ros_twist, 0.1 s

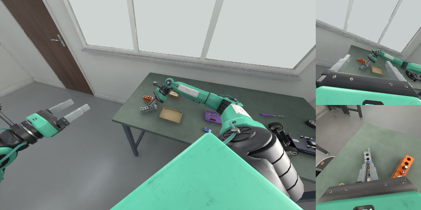R 615 -329 855, 18 69 -70, 97 -25 0, 9. L 522 41 1129, 44 -90 -7, -87 -44 22, 110. Camera 122 -48 1404, 59 -41 -70, -57 -82 0

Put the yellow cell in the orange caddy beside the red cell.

right_twist: {linear: {x: -0.003, y: 0.002, z: 0.099}, angular: {x: 0.00, y: 0.00, z: 0.00}}
right_gripper: {position: 0.000}
left_twist: {linear: {x: 0.000, y: 0.000, z: 0.000}, angular: {x: 0.00, y: 0.00, z: 0.00}}
left_gripper: {position: 0.110}
